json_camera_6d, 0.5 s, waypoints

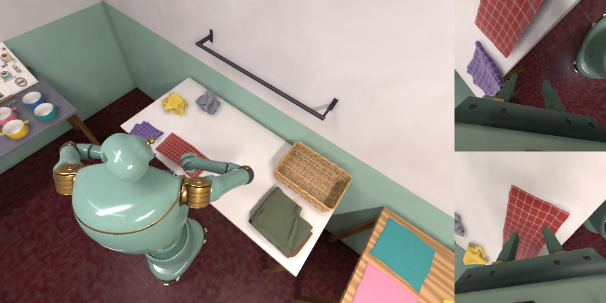R -198 75 1332, -2 11 99, -10 99 -11, 48. L -484 49 1328, -2 13 99, -11 99 -13, 51. Base. Camera 1288, 6 -51 -86
{"right": {"position": [-0.198, 0.075, 1.332], "rotation": [0.994, 0.105, 0.006, -0.104, 0.988, -0.113], "gripper": 0.048}, "left": {"position": [-0.484, 0.049, 1.328], "rotation": [0.994, 0.110, 0.008, -0.108, 0.986, -0.129], "gripper": 0.051}, "base": [0.000, 0.000, 0.000]}

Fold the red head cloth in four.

{"right": {"position": [-0.198, 0.075, 1.332], "rotation": [0.994, 0.105, 0.006, -0.104, 0.988, -0.114], "gripper": 0.048}, "left": {"position": [-0.485, 0.049, 1.328], "rotation": [0.994, 0.110, 0.008, -0.108, 0.986, -0.130], "gripper": 0.051}, "base": [0.000, -0.089, 0.232]}
